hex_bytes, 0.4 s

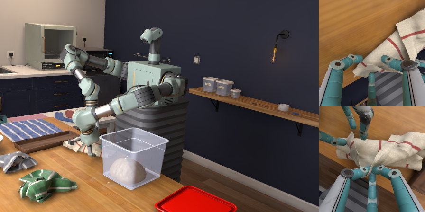R -290 603 1593, 15 97 -19, -63 24 74, 0, tips 0 -9 145, 6 4 143, -5 4 143. L -264 634 1485, 15 82 56, -84 -19 50, 50, tips 0 33 146, 29 -16 147, -28 -17 147. Base. Camera 1579, 2 25 97, 100 -9 0

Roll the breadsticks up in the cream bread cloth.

800800800800800800FFF800800800800800800800800800748854828800800800A5E800800800800800800800800800800800800
